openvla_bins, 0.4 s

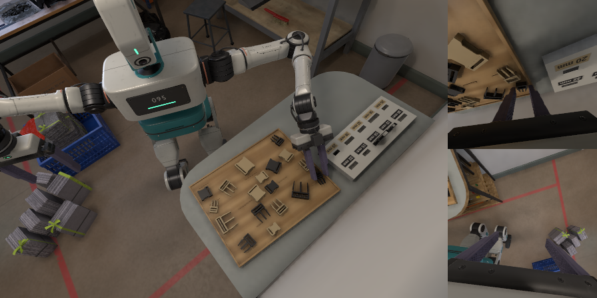R -520 74 718, 11 49 87, -97 25 -2, 128. L 340 89 833, 31 91 28, 94 -34 8, 35. Base. Camera 833, -11 -49 -87

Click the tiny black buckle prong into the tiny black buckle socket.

128 128 128 128 128 128 255 128 128 128 128 128 128 0 128 128 128
